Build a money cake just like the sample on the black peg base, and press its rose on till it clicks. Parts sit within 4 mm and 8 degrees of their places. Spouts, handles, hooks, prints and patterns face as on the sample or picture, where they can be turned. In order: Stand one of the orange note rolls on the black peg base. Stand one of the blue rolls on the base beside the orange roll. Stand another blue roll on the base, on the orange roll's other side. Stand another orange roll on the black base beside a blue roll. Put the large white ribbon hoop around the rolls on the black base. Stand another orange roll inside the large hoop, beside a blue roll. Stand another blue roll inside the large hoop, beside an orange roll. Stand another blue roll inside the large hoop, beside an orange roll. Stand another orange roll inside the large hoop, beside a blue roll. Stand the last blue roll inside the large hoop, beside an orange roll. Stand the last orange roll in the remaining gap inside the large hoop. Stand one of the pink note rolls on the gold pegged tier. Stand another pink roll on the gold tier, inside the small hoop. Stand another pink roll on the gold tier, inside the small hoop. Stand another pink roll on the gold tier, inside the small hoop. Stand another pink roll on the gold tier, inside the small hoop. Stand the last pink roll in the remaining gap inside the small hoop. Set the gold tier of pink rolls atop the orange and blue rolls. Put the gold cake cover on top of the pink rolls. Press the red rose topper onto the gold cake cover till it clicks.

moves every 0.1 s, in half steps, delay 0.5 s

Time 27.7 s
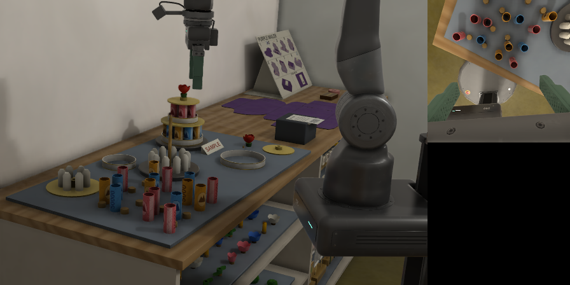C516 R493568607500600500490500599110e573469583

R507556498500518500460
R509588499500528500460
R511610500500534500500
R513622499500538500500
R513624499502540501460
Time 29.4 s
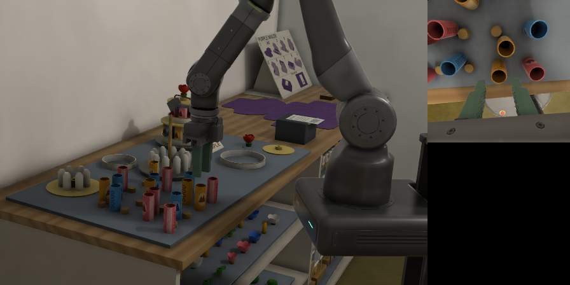C516 R499622607500600500546500589035e535481587

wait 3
R500522500500498500500
R500544500500496500500
R500548500
R502538501
R502520501
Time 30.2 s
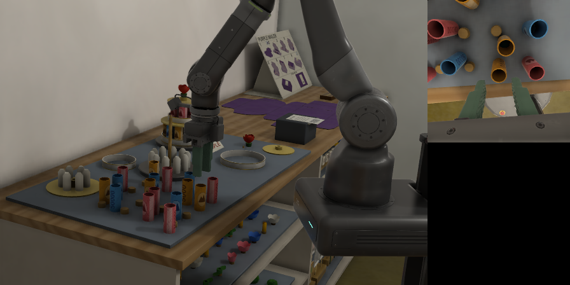C516 R499622607500600500546500589035e535481587

hold
hold
R503500499502500501486
R503500499
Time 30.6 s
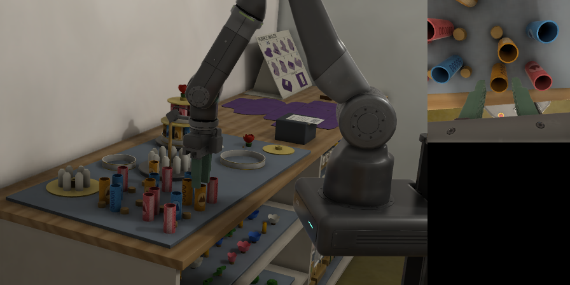C516 R499631608500600500544500590035e526486588

hold
hold
hold
hold
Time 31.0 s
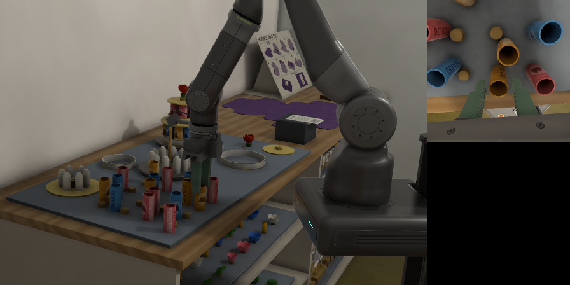C516 R499632608500600500544500590035e525487588

R502476501
R502450501
R501420503500504500500
R500404513500512500500
R495416541500524500500
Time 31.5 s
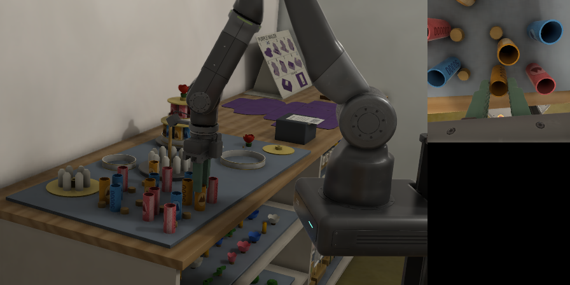C516 R499632608500600500544500590024e525487588

R492442572500536500500
R490470596500544500500
R487488610500548500500
R487498615501550498500
